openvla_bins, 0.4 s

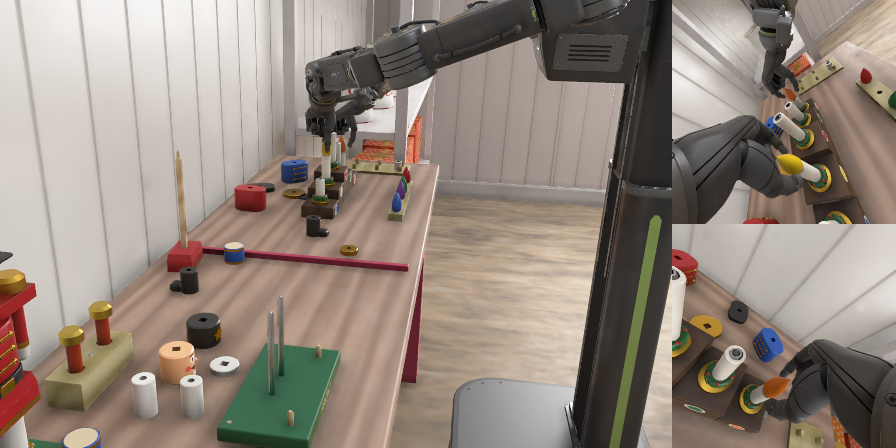R 16 -214 1750, -1 94 34, -92 -14 36, 19, tips 13 17 104, 13 62 106, 5 36 62, -8 33 55, -18 33 48. L -23 -184 1553, -1 94 34, 13 34 -93, 19, tips 13 -17 105, 12 -61 105, 5 -37 62, -8 -33 55, -18 -33 49. Base. Camera 507, 1 -94 -34

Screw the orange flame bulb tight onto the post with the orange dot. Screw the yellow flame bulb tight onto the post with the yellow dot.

127 130 127 129 22 88 61 128 128 128 128 128 128 128 128 128 128 128 128 128 128 128 128 128 127 129 22 89 61 128 128 128 128 128 128 128 128 128 128 128 128 128 128 128 128 128 128
